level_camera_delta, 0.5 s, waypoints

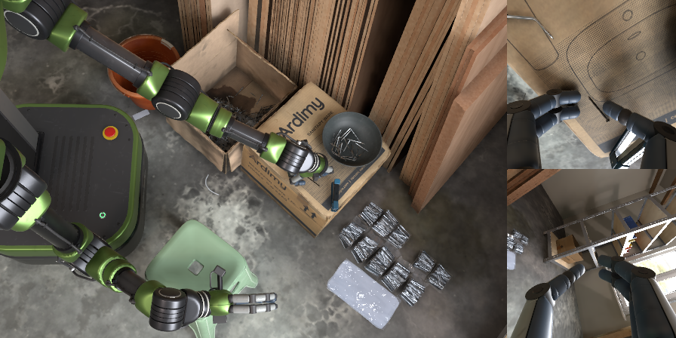R 109 1154 117, 100 -7 4, -6 -97 -23, 19, tips 0 -19 146, 12 17 147, -12 17 147. L 261 1422 514, 7 100 1, 98 -7 19, 28, tips 0 23 130, 12 -22 130, -12 -22 130. Camera 1678, 6 93 36, 100 -6 0

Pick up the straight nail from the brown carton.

R500500500500500500501t500500500i500500500m500500500 L500504500500500500501t500499500i500500500m500500500
